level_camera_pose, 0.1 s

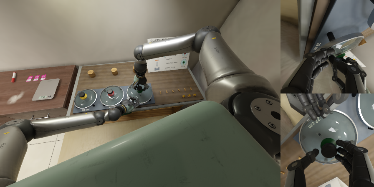R 1 620 420, 0 100 1, -89 -1 46, 49, tips 0 -32 145, 23 32 146, 0 35 146, -23 29 146. L -37 658 323, 49 57 65, -51 -42 75, 0, tips 0 12 142, 23 9 139, 0 -5 147, -23 -1 146. Base. Camera 737, 0 86 51, 100 0 0
R500655355500600501411499546049t500500500i500500500m500500500r500500500 L491665331549557565449458575000t500500500i500500500m500500500r500500500 B500500500

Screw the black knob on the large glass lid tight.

R500655356499600501400499502047t500499500i500499500m500497500r500502500 L491665331549558565449459575000t500491496i500493504m500506497r500504497
